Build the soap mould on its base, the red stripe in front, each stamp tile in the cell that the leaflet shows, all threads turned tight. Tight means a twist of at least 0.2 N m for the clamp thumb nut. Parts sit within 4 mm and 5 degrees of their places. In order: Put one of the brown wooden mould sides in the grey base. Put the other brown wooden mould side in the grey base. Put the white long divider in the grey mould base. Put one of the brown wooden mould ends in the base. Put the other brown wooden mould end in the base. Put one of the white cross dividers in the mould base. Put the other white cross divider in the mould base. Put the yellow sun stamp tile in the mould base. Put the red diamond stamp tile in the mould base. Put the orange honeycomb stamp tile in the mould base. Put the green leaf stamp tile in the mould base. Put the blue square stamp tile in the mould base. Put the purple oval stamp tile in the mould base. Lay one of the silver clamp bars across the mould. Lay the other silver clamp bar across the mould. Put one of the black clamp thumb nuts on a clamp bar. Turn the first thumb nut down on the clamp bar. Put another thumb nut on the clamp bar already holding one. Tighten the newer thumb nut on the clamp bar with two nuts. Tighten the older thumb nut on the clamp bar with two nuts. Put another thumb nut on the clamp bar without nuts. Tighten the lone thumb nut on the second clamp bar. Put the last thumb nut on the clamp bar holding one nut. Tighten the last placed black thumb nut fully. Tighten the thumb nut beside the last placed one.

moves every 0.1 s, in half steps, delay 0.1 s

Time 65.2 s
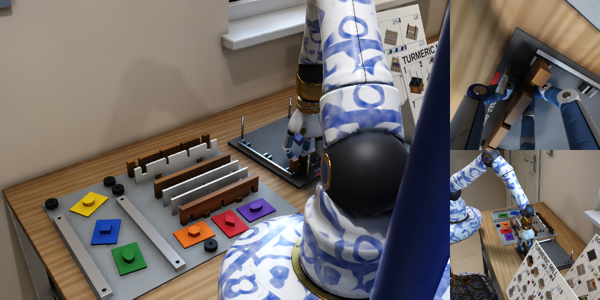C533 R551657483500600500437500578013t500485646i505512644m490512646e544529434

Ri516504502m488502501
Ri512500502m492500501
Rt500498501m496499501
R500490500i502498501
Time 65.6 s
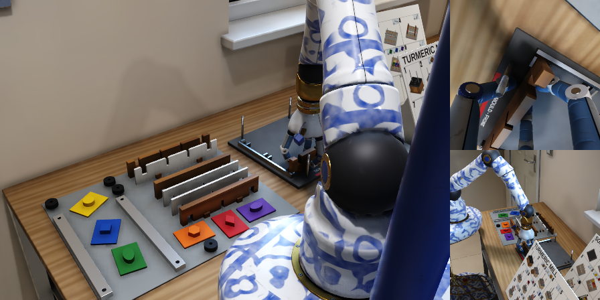C533 R551657483500600500437500578031t500477646i519514646m479514646e544529434

R500474500m500499500
R500452500
R500434498i500499500
R488424501
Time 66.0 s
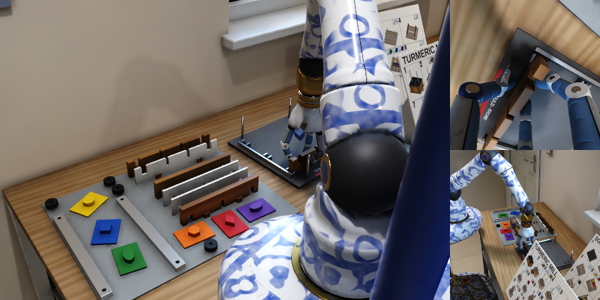C533 R551651483500600500437500578033t500476647i521513647m478513647e544526431

R468424505
R440446508m501499500
R413474511498502500500
R397492514
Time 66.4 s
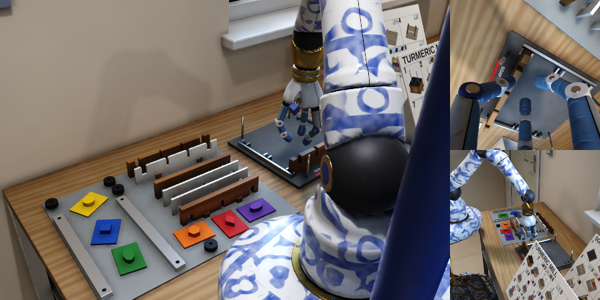C533 R545637484500600500437500578032t500476647i521512647m479513647e541519424

R391498515500502500500
R391500513
R391502513500502500500
R393502513
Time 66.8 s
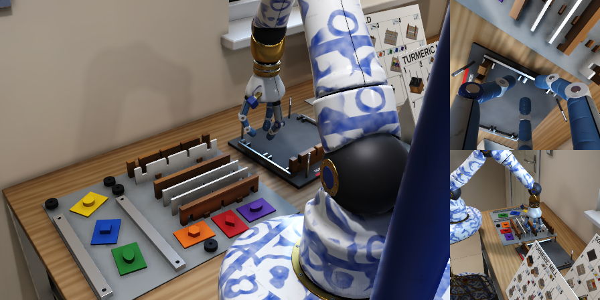C533 R522636486500600500438501579031t500476647i521512647m479512647e530522425

R393502513
R393504513
R393510515502502502500
R393516515
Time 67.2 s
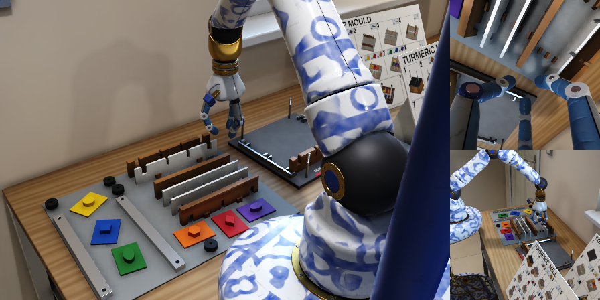C533 R500636489501600499439501579031t500476647i521512647m479512647e519527426

R393518513
R403520512500502500500
R415522510
R433520509
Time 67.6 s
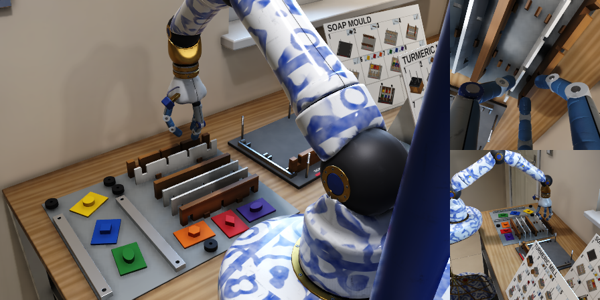C533 R478640492501600499440501580031t500476647i521512647m479512647e508538429

R452514507
R474506505
R490502501
hold
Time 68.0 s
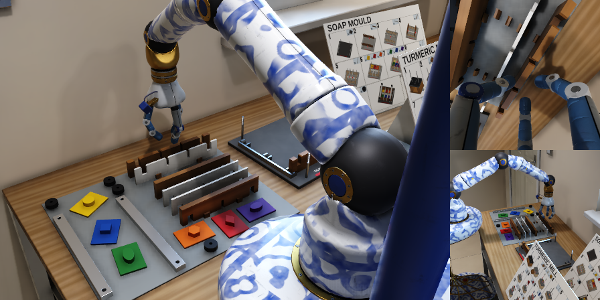C533 R467643494501600499441501580031t500476647i521512647m479512647e502545430

hold
R500510500500500502500
R500522500
R500528500
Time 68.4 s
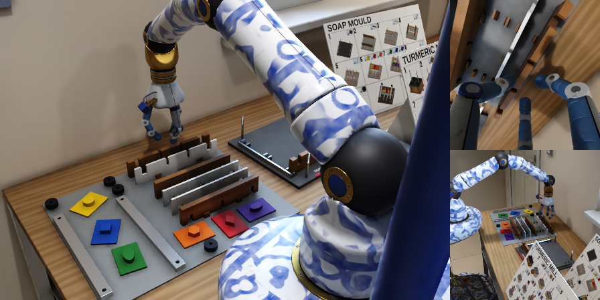C533 R467644494500600499441501580031t500476647i521512647m479512647e502546430

R500528498
R500526500
R500524500
R502516498
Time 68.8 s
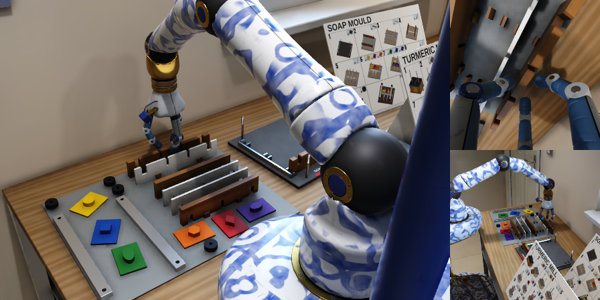C533 R467649493500600499441501580031t500476647i521512647m479512647e502549431

R502508498
hold
hold
R500500500t500503500i498499500m502498500
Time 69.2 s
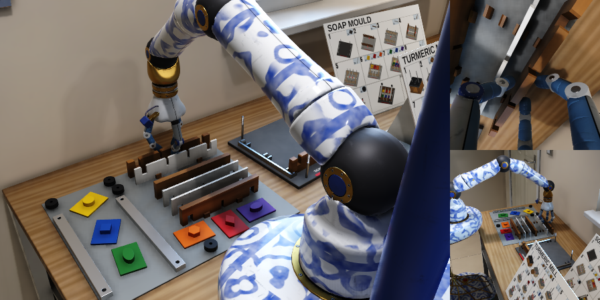C533 R467652493500600499440500580031t500476647i521512647m479512647e501550432

Rt500509500i493496500m507496500
Rt500505500i496498500m503498500
Rt500509496i489494495m511494495
Rt500519490i477486485m524486485
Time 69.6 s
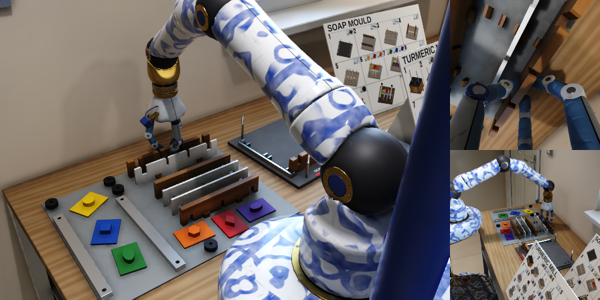C533 R467652493500600499440500580021t500483647i517510647m483510647e501550432

Rt500528482i468481474m533481474
Rt500529481i475482478m525482478
Ri476483479m523483479
Rt500527483
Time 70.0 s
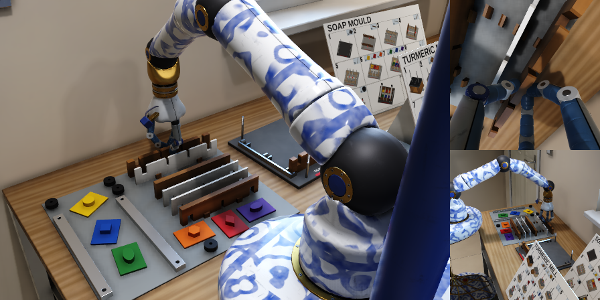C533 R467652493500600499441500580005t500485645i506507642m495507641e501550432

hold
hold
R500484500
R500464500
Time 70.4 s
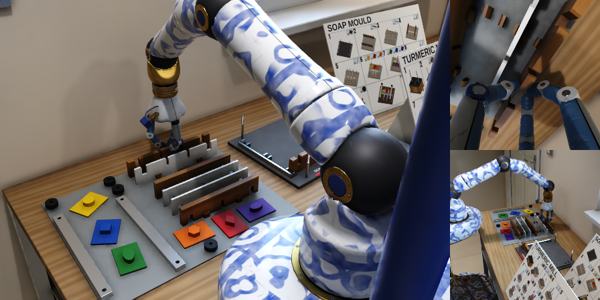C533 R467652493500600499441500580005t500485645i506507642m495507642e501550432

R500442500
R502426500
R510416503
R523418510
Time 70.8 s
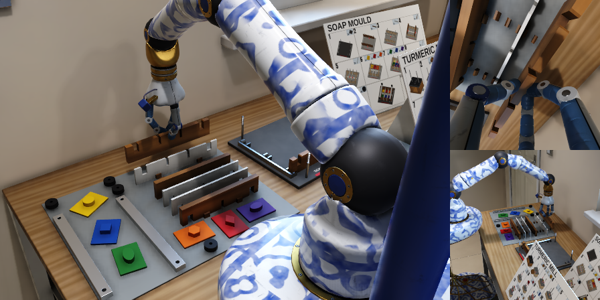C533 R467639493500600500440500580005t500485645i506507642m495507642e503544430

R551442525500498500500
R578470540
R597488549
R601496548500498498500
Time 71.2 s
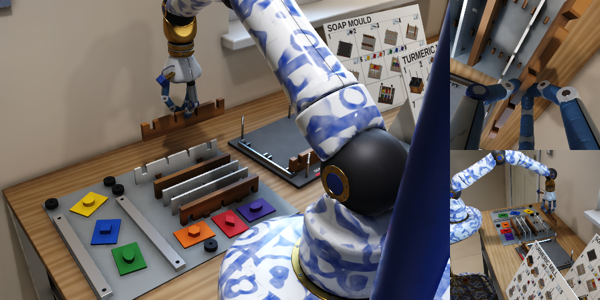C533 R479629499500600500440500580005t500485645i506507642m495507642e509537429

R601500548500496498500
R601500550
R601500550500498500500
R599500548
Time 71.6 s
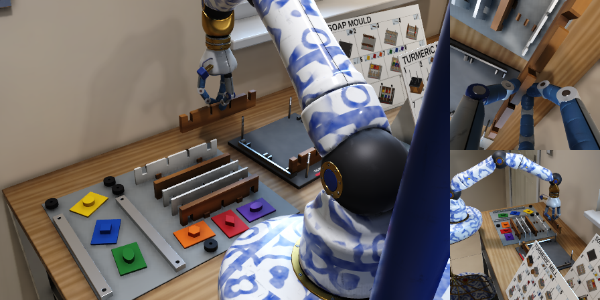C533 R498629508500600500438501579005t500485645i506507642m495507642e519539435

R599500548500498500500
R599498550
R599500548500496498500
R595504545
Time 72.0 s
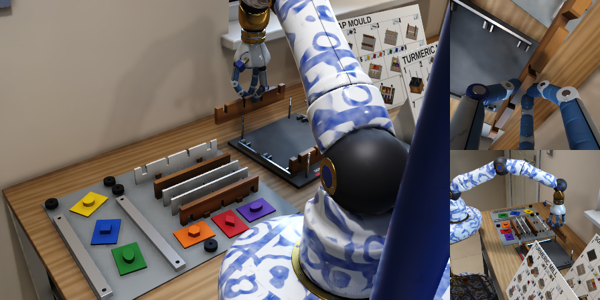C533 R519629519500600499437501578005t500485645i506507642m495507642e530544442

R578520536
R557538527502500500500
R530552515
R511560507
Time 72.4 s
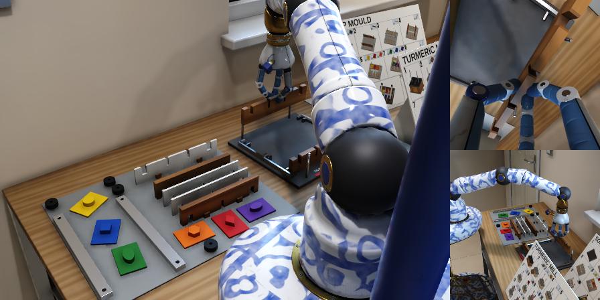C533 R536633527501600499436501577005t500485645i506507642m495507642e538554448

R502554502
R500540500
R500522498
hold
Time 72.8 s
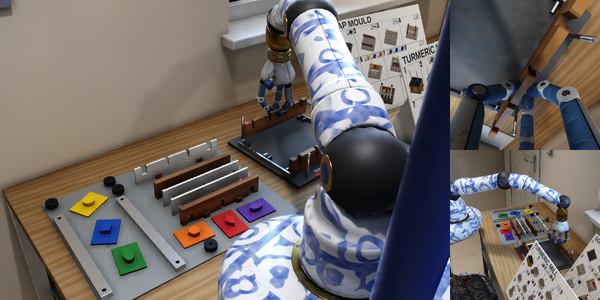C533 R537645527501600499436501577005t500485645i506507642m495507642e539560449

hold
hold
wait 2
R500502500498500500500
R498508500
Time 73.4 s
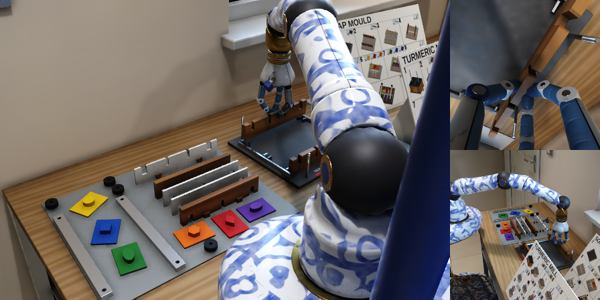C533 R537645527501600500436501577005t500485645i506507642m495507642e539560449

R498510502498500500500
R500510500
R500510500
R500510500
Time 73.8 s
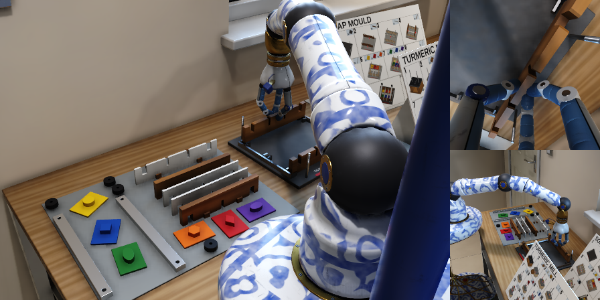C533 R537647528501600498436502577005t500485645i506507642m495507642e539563450

R500510500
R500510500
R500510500
R500510500
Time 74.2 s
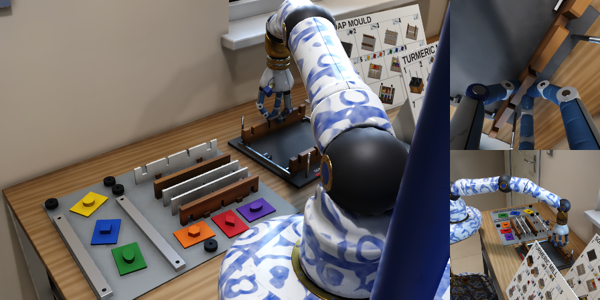C533 R537649528501600498436502577005t500485645i506507642m495507642e539564451

R500510500
R500508500
hold
R500500500
hold
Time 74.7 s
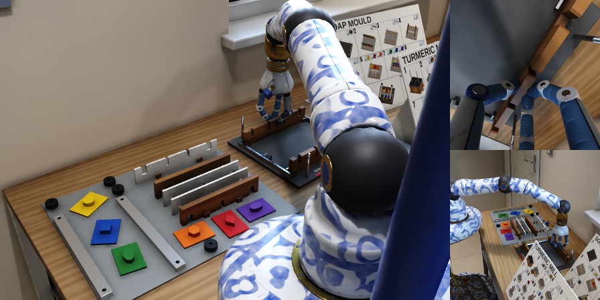C533 R537651528501600499436502577005t500485645i506507642m495507642e539565451

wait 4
Rt500525485i478484481m521484481
Rt500512494i489492493m510492493
Rt500499500i500500501m500500501
Rt500499500i501500500m499500500
Rt500499500i501501500m499501500
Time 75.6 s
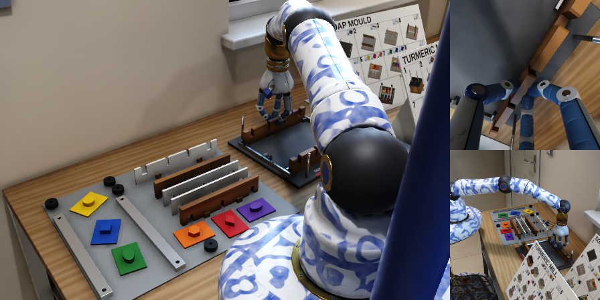C533 R537651528501600498436502577007t500484646i506507643m495507642e539565451

Rt500499499i501501499m499501499
Rt500497499i502501499m498501499
hold
Ri502501500m498501500
Rt500500501i502501501m497501501
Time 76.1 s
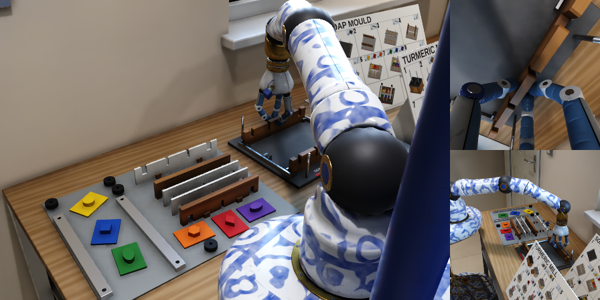C533 R537651528501600498436502577013t500480645i509509642m492509642e539565451

Rt500500501i505501502m495501502
R500490500t500499501i507501503m493501503
R500476498i507501504m493501504
R498454496t500501500i503499502m497499502
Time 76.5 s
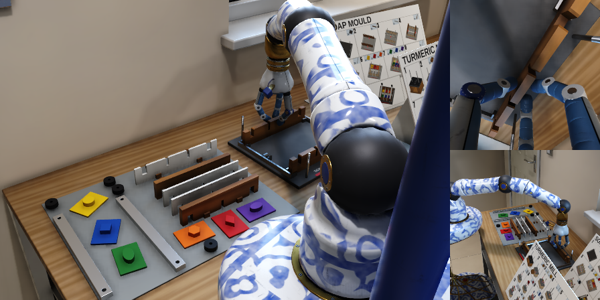C533 R537649528501600498436502577021t500479646i514510644m486510644e539565451

R491438495t500499501i503500502m497500502
R472440483t500502499i498498499m502498499
R446454465t500500501i501500500m499500500
R425472451500502500500t500501500i500500501
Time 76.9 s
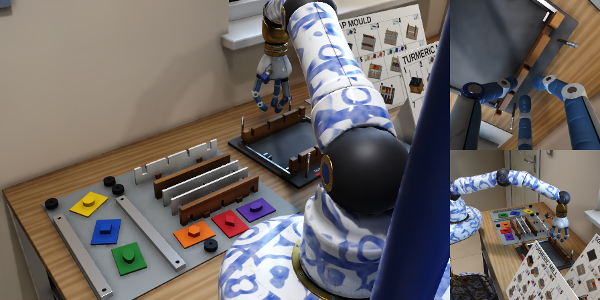C533 R533638525501600499436501577022t500480646i517510646m484510646e538556448

R416488444i501501501
R412498442498504500500
R410500443
R410502443500502500500
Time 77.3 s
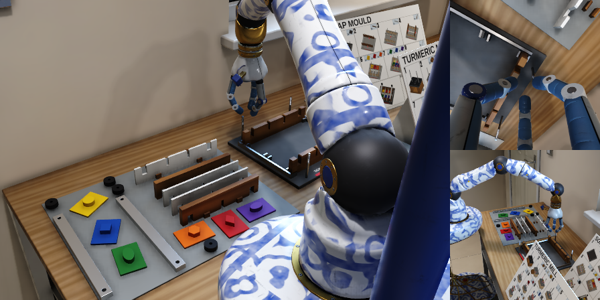C533 R515636514501600499438501578024t500480646i517510647m483510646e529543441

R412502440
R412504442500502502500
R412510442
R414516442500502500500
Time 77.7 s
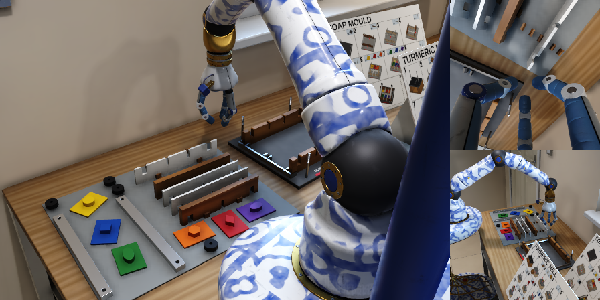C533 R497637502500600500439500579024t500480646i517510647m483510646e519537434

R414518444500502500500
R421518450500504500500
R431520455
R448516465
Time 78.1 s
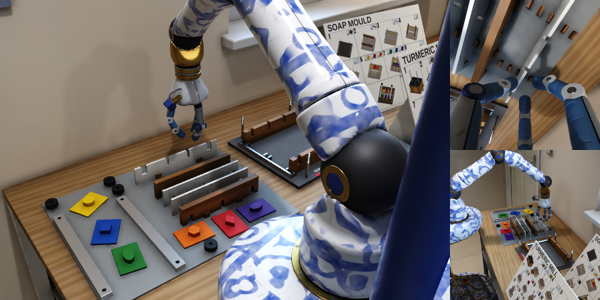C533 R479641490500600500440500580024t500480646i517510647m483510646e510536428

R463512475
R479506486
hold
hold
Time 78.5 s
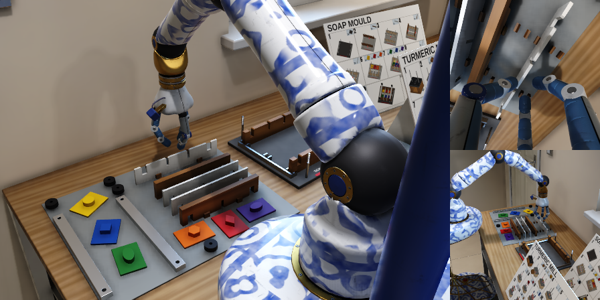C533 R472643486500600500440500580024t500480646i517510647m483510646e505536426

hold
R500500500
hold
R500508500
R500518502
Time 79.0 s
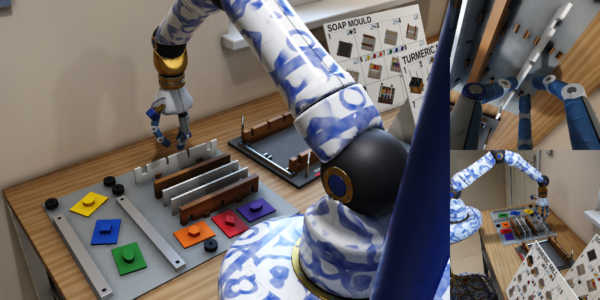C533 R472643486500600500440500580024t500480646i517510647m483510646e505536426

R500526502
R500528500
R500526500
R500526500
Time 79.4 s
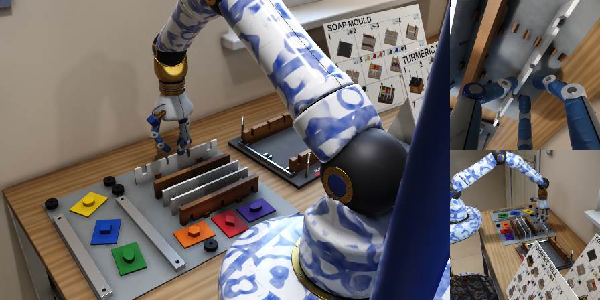C533 R472648486500600500440500580024t500480646i517510647m483510646e504539427

R502520500
R502510498
R502504498
hold
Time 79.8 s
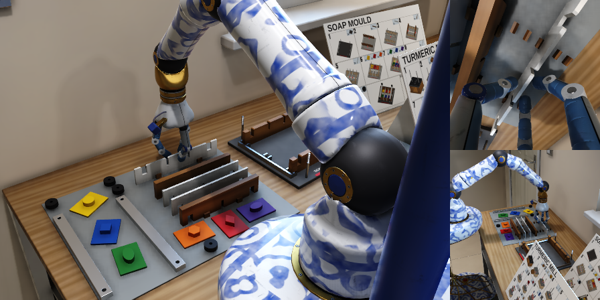C533 R472652486500600500440500580024t500480646i517510647m483510646e504541429

hold
Rt500504500i496498499m502499500
Rt500505500i495497499m503498500
Ri495497500
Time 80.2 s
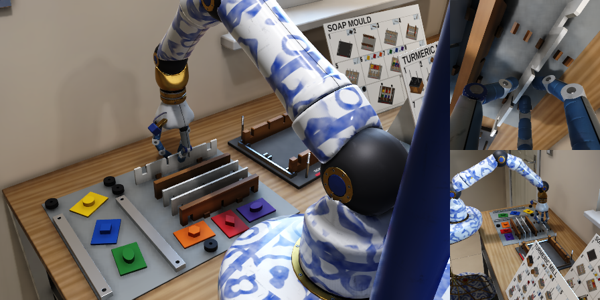C533 R472652486500600500440500580021t500482646i516509647m483510646e504541429

Rt500505500i496498500m503498500
Rt500505500i496498500m503498500
Rt500505500i496497500m503498500
Rt500503500i496497500m504498500
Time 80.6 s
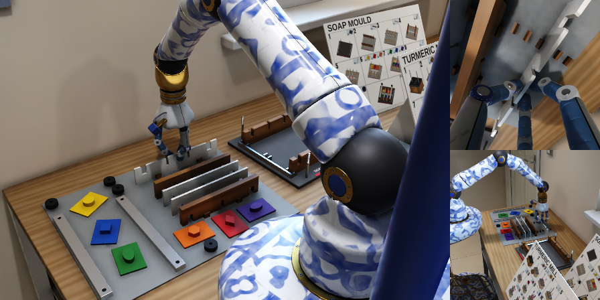C533 R472652486500600500440500580011t500488647i511507647m487507646e504541429

Rt500499500i495497500m501499501
Ri495496499m499501500
Ri494496499
Rt500511495i489493493m511494494
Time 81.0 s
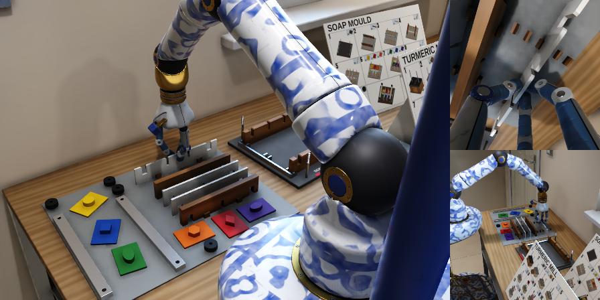C533 R472652486500600500440500580008t500486647i507505648m488507647e504541428

Rt500522488i477486481m525485483
Rt500531479i469480467m533481471
hold
hold
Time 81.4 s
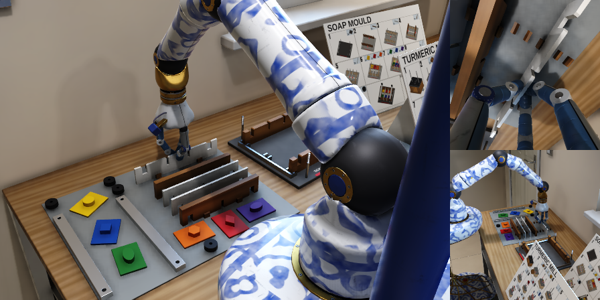C533 R472652486500600500440500580000t500490646i503504645m493505644e504541429

R500498500m529482473
hold
hold
R500484500
R500464500
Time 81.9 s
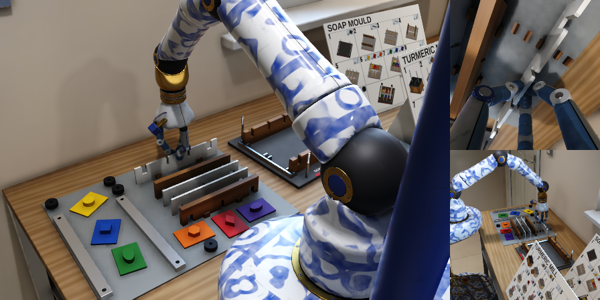C533 R472652486500600500440500580000t500490646i503505645m493505644e504541428

R500440500
R502422500
R512414503
R529420509
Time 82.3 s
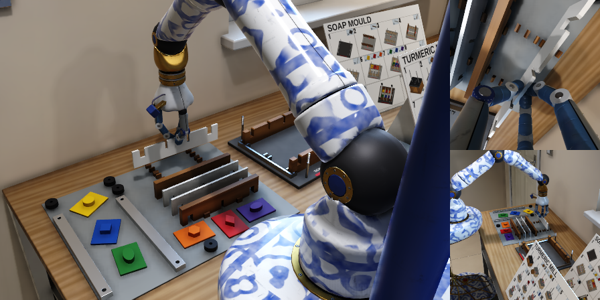C533 R473639486500600500440500580000t500490646i503505645m493505644e506535425

R560446520
R589472529498498500500
R606490536
R610498535500498498500
